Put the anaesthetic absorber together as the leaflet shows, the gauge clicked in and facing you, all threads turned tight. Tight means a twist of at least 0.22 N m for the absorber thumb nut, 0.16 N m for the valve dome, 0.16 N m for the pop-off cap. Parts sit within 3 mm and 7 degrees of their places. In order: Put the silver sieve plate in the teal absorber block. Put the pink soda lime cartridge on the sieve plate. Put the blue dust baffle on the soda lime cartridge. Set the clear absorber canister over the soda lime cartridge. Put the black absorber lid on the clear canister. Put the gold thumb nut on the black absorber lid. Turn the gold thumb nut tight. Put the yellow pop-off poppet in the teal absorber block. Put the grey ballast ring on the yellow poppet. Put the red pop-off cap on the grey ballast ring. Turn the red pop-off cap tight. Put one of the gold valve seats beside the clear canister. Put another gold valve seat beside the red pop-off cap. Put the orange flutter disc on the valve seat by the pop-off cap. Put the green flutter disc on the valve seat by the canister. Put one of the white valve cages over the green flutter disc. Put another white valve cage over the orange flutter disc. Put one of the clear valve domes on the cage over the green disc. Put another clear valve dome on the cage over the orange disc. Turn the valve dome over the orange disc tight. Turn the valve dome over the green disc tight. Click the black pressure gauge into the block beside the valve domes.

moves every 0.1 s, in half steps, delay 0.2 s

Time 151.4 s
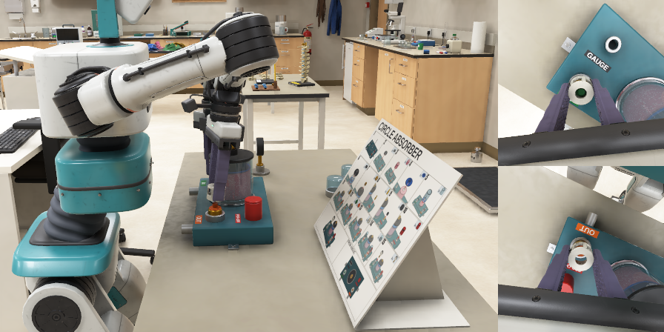C517 R479600529487599496471500596040e498512461 L476609594500600500573500432040e452540665

R502530500
R502528500
R500516500
R496506498
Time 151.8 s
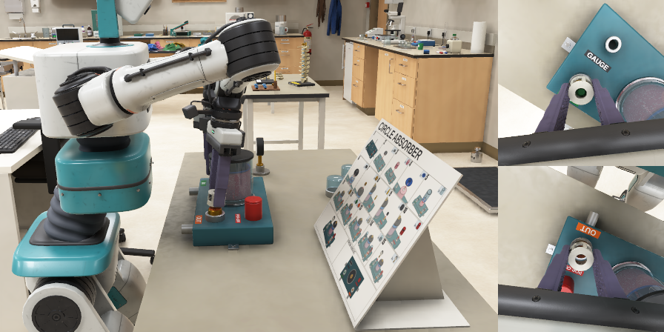C517 R479605529486599496471500596040e499514461 L476609594500600500573500432040e452540665

R492502498 L500496500
R496504500 L500478500
R500508500500500498500 L502456500500498500500
R502512500505500484500 L516436505498488502500
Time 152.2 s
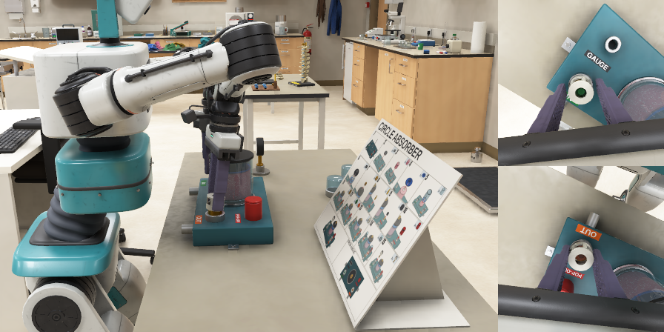C517 R478606529487599496471500596040e499515461 L476608594500600500573500432053e452540665

R502514500507500474500 L538430510496474504516
R500508500505500480500 L573450518492462506500
R500502502502500494500 L607476526490452507500
L621500531488442507500e517500489
